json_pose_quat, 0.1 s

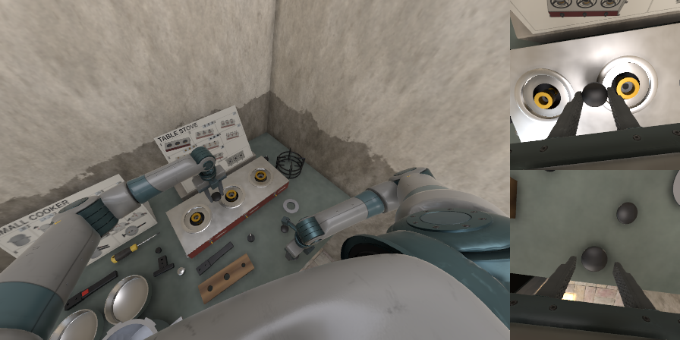R 236 -255 54, 0 0 -100, 30 -95 0, 71. L 567 2 146, -1 0 -100, 31 -95 0, 47. Base. Camera 126 -28 852, 58 -22 -78, -35 -94 0
{"right": {"position": [0.236, -0.255, 0.054], "rotation": [0.001, 0.988, 0.153, -0.001], "gripper": 0.071}, "left": {"position": [0.567, 0.002, 0.146], "rotation": [0.001, -0.988, -0.156, 0.002], "gripper": 0.047}, "base": [0.000, 0.000, 0.000]}

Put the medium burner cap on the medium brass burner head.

{"left": {"position": [0.578, -0.060, 0.142], "rotation": [-0.002, -0.988, -0.156, 0.000], "gripper": 0.038}}
